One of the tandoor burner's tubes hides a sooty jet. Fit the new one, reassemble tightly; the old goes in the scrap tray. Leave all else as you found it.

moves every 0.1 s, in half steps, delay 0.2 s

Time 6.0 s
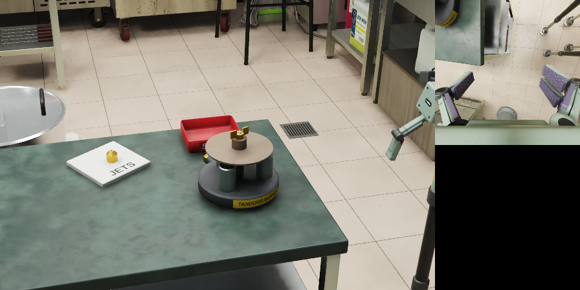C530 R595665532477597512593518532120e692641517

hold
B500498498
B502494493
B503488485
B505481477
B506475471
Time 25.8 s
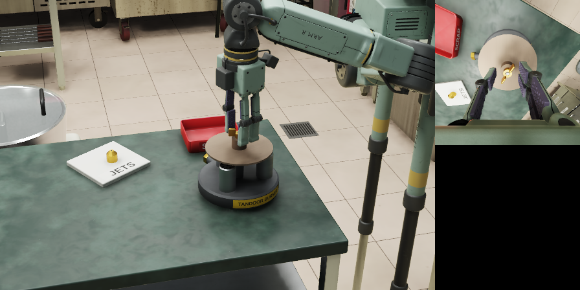C530 R514666561500600500559500420040e597638572

hold
hold
hold
hold
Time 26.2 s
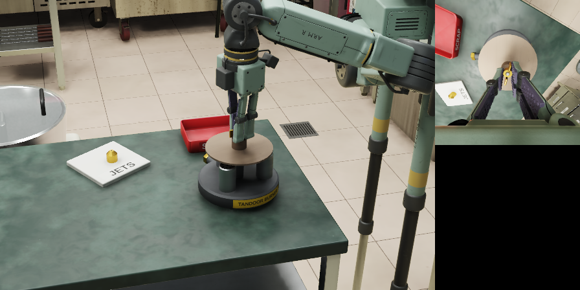C530 R514667561500600500559500419015e597638572

hold
hold
R500500500500456500500
R500502500500412500500
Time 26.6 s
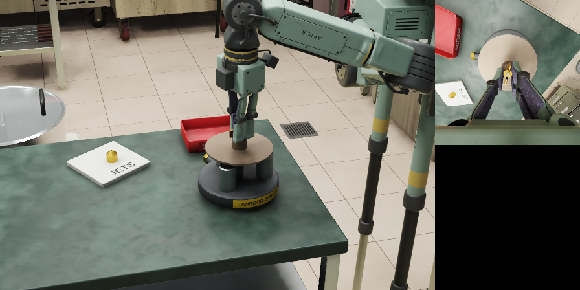C530 R514667561500600500559500419014e597638572

R500502500500394500500e505486505
R500502500500390500500e500498500
R500502500500390500500e500500500
R500502500500392500500e500500500
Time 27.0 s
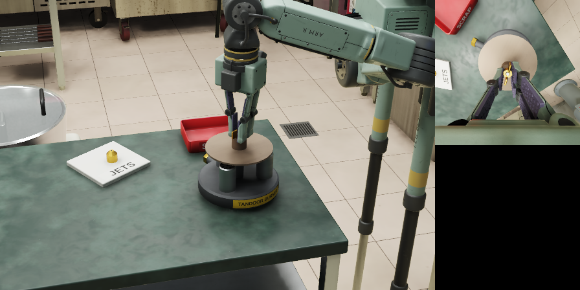C530 R514667561500600500590500457014e598636573

R500502500500390500500e500502498
R500502500500392500500e500502498
R500502500500392500500e500504498
R498502500500394500500e500502500
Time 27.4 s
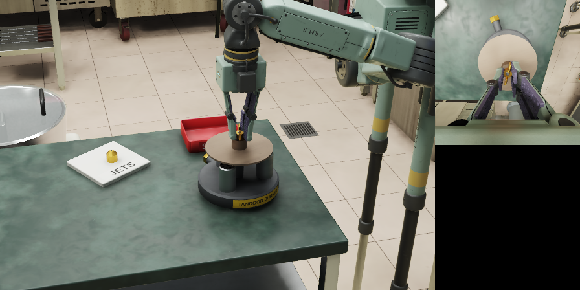C530 R514666561500600500594500535014e598636573

R498502500500390500500e500502500
R498502500500392500500e500498502
R498502500500392500500e500500500
R498502500500392500500e500502500
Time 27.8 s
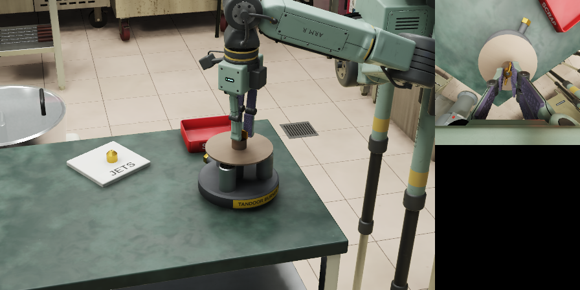C530 R514666561500600500542500591014e598636573

R498502500500390500500e502502500
R498502500500392500500e500504498
R498502500500392500500e500504498
R498502500500392500500e500502500
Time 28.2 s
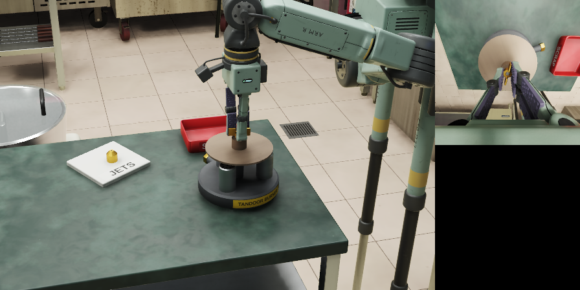C530 R514666561500600500465500594014e598636573

R498502500500394500500e500498502
R498502500500392500500e500500500
R498502498500390500500e500502498
R498502498500390500500e500502498
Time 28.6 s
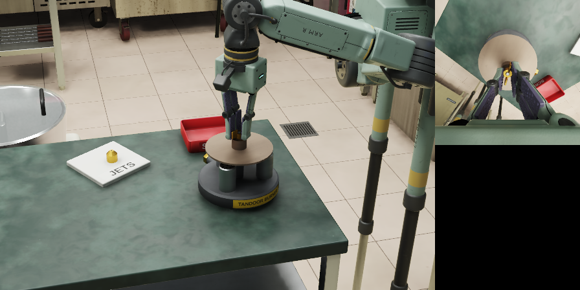C530 R514666561500600500409500542014e598636573

R498502498500392500500e500504498
R498502498500394500500e500502500
R498502498500392500500e500496502
R498502498500390500500e500498502
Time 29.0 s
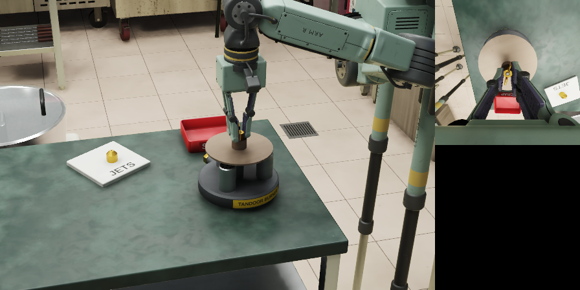C530 R514666561500600500406500465014e598636573

R498504498500390500500e500502500
R498504498500396500500e498504498
R500504498500432500500
hold
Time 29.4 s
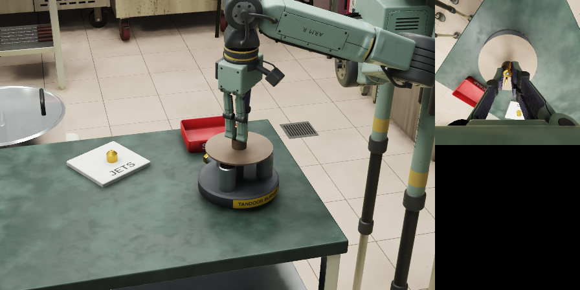C530 R514666561500600500457500410014e598636573

hold
hold
R500504498500500500538
hold
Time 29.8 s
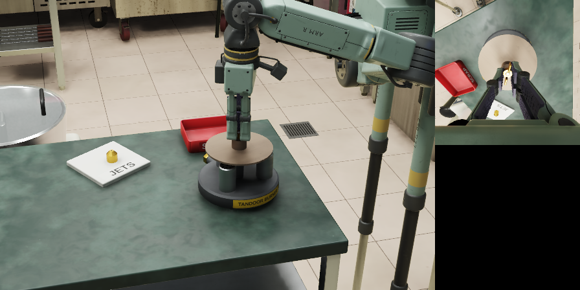C530 R514666561500600500486500401014e598635573

hold
hold
hold
hold
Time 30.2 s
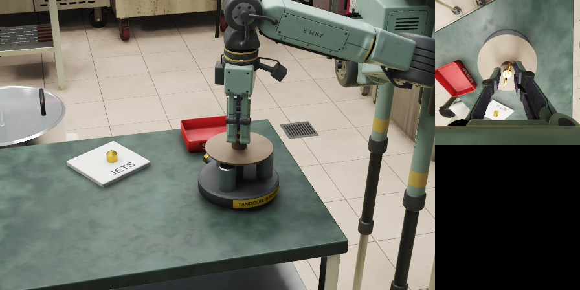C530 R514667561500600500486500401031e598636573

hold
hold
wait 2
R500500500500544500500
R500500500500588500500e498504498
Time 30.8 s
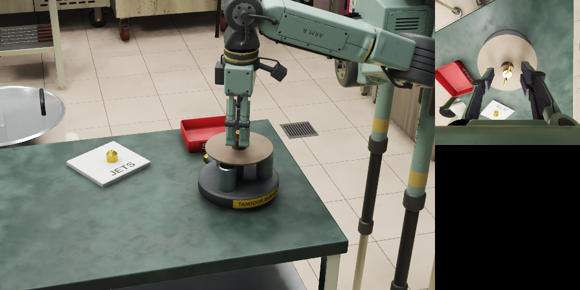C530 R514667561500600500486500401052e598636573

R500500500500606500500
R500498500500606500500
R498500500500608500500e498502498
R498502500500608500500
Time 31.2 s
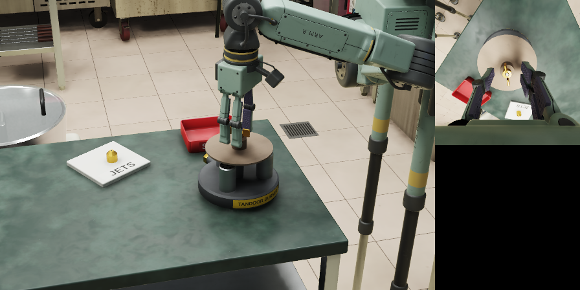C530 R514667561500600500440500420052e598637573

R500500502498610500500e502496502
R500500500500610500500e504500501
R502500500500610500500e500502500
R500500500500610500500e500498500
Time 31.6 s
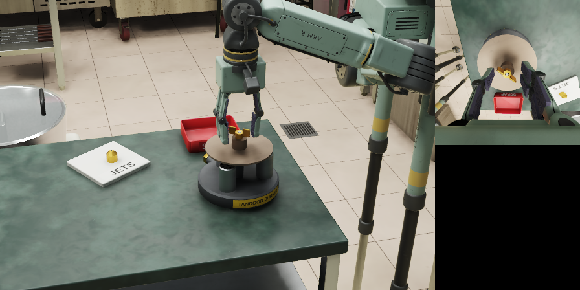C530 R514667561500600500401500485052e597638572

R500500500500608500500
R500500500500608500500e502494502
R500502500500610500500
R500500500500606500500e503496504
